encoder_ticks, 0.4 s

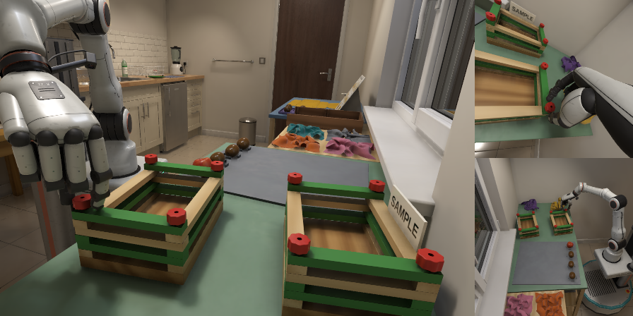R joints 70 13 91 15 58 -70, 370 -544 130, 1 0 -100, 87 -50 0, 13, tips 9 41 177, 36 87 179, 9 63 99, -14 59 87, -31 58 79. Torso joints 348. Base. Camera 689 -908 347, -18 93 -32, 98 20 4
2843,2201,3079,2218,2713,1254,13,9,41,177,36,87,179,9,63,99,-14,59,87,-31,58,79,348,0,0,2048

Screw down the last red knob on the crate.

2843,2201,3079,2218,2712,1254,0,12,58,176,35,69,175,9,63,99,-14,59,87,-31,58,79,348,0,0,2048
